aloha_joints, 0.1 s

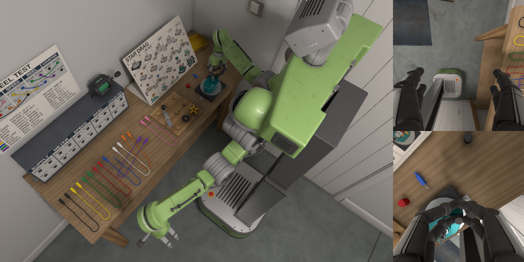R joints 10 -10 46 69 130 134 -114, 479 -269 82, 0 0 -100, -59 -81 0, 0, tips 18 -7 143, 18 4 142, -18 14 146, -18 -14 146. L joints 80 -25 79 62 114 156 -146, 151 567 190, 1 -1 -100, 100 0 1, 126, tips 18 74 147, 18 -74 147, -18 -74 147, -18 74 147. Torso joints 798. Base. Camera -26 639 1309, 26 -39 -88, -79 -62 4
[1.390, -0.442, 1.385, 1.076, 1.981, 2.725, -2.555, 1.00, 0.018, 0.074, 0.147, 0.018, -0.074, 0.147, -0.018, -0.074, 0.147, -0.018, 0.074, 0.147, 0.178, -0.168, 0.808, 1.207, 2.269, 2.344, -1.987, 0.00, 0.018, -0.007, 0.143, 0.018, 0.004, 0.142, -0.018, 0.014, 0.146, -0.018, -0.014, 0.146, 0.798, 0.000, 0.000, 0.000]

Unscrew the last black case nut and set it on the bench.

[1.391, -0.443, 1.385, 1.076, 1.981, 2.725, -2.556, 1.00, 0.018, 0.074, 0.147, 0.018, -0.074, 0.147, -0.018, -0.074, 0.147, -0.018, 0.074, 0.147, 0.173, -0.177, 0.832, 1.187, 2.283, 2.327, -2.151, 0.00, 0.018, -0.010, 0.143, 0.018, 0.006, 0.142, -0.018, 0.005, 0.142, -0.018, -0.005, 0.142, 0.798, 0.000, 0.000, 0.000]
